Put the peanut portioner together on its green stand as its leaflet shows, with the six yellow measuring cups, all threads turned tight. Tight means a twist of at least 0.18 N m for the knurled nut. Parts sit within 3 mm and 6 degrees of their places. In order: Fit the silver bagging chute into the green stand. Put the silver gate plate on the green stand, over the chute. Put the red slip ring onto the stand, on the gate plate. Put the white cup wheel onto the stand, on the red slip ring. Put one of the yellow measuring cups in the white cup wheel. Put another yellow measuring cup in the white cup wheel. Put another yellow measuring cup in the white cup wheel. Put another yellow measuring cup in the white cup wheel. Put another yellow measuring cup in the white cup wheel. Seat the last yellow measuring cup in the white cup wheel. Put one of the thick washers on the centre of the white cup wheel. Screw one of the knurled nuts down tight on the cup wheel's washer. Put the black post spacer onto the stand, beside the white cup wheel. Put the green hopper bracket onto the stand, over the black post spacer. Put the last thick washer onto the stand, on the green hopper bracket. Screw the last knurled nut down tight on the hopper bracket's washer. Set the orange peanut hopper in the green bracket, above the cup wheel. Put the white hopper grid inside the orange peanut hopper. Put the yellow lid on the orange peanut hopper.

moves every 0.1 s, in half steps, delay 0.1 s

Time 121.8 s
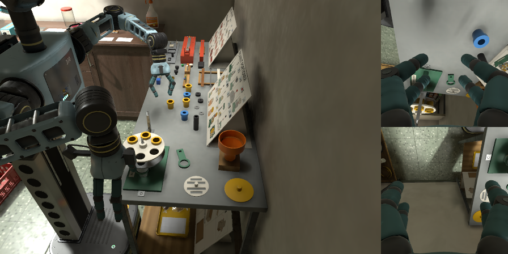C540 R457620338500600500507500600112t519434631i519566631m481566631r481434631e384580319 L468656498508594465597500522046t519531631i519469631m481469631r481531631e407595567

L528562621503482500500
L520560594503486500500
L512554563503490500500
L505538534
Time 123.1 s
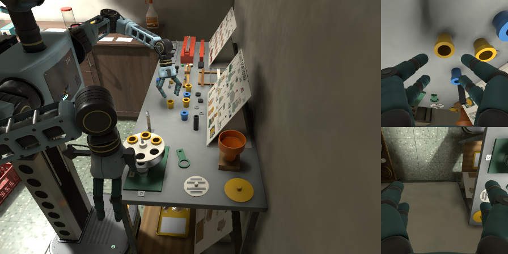C540 R457620339500600500507500600112t519434631i519566631m481566631r481434631e384579319 L473671518511594468595500533046t519531631i519469631m481469631r481531631e401600569

L502544483
L502536486
hold
hold
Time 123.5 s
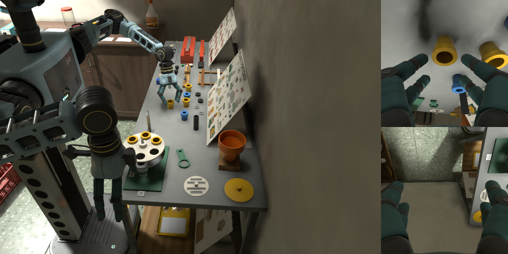C540 R457620339500600500507500600112t519434631i519566631m481566631r481434631e384579319 L474678515511594468595500533046t519531631i519469631m481469631r481531631e405601568

L498504499
Lt500494500i500506500m500506500r500494500
Lt500488500i500512500m500512500r500488500
Lt500488500i500512500m500512500r500488500
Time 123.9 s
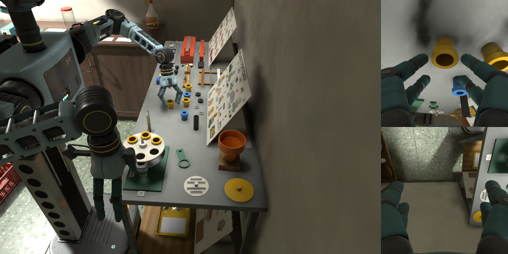C540 R457620339500600500507500600112t519434631i519566631m481566631r481434631e384580319 L474680514511594468595500533044t519530631i519470631m481470631r481530631e406601567

Lt500491500i500509500m500512500r500489500
Lt500497499i500506498m500502499r500498499
Lt500495497i500512496m500504497r500496497
Lt500492496i500516494m500506496r500493496
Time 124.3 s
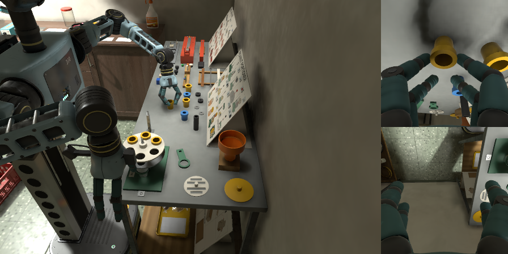C540 R457620338500600500507500600112t519434631i519566631m481566631r481434631e384579319 L474680514511594468595500533033t519523632i519474632m481483631r481518631e406601567

Li500515495
Lt500489497i500516495m500507498r500493498
Lm500504499r500496499
hold
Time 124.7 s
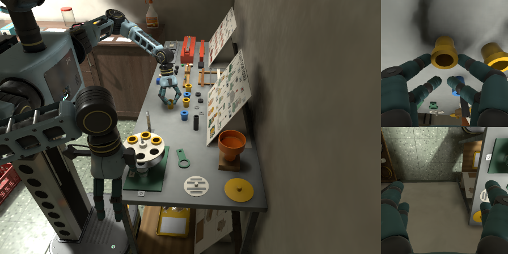C540 R457620339500600500507500600112t519434631i519566631m481566631r481434631e384579319 L474680514511594468595500533032t519524631i519476631m481489628r481511627e406601567

hold
hold
hold
L498498499
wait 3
L497480500
L497458495
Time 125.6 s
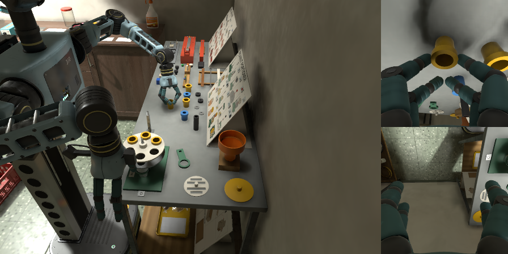C540 R457620339500600500507500600112t519434631i519566631m481566631r481434631e384579319 L474680514511594468595500533032t519523631i519476631m481491627r481509627e406601567

L492432475500496500500
L486414449500494500500
L478408418500490500500
L474408396500486500500e529474488
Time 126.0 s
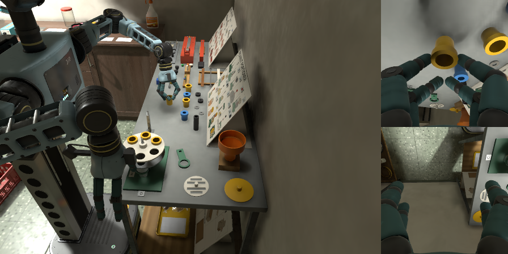C540 R457620339500600500507500600112t519434631i519566631m481566631r481434631e384579319 L473670510512594468594500535032t519523631i519476631m481491627r481509627e404600568

L470412382500484500500e545466481
L468416375499484502500e554456478
L465418375499484502500e564454468
L465418375497484500500e571448458
